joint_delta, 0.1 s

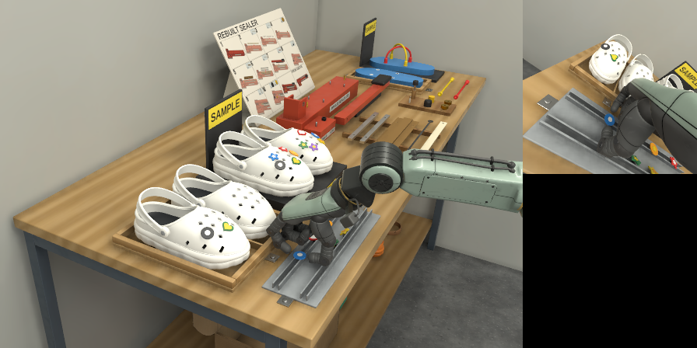R joints -27 -1 94 -15 -56 24, 539 201 -13, 4 0 -100, 99 12 4, 21, tips 22 28 129, 23 84 131, 8 52 89, -13 48 79. Torso joints 772. Base. Camera 76 963 644, 52 -71 -47, -80 -60 2

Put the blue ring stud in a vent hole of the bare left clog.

R500500501500500500499t499501499i500498500m500500500r500500500 B500500500
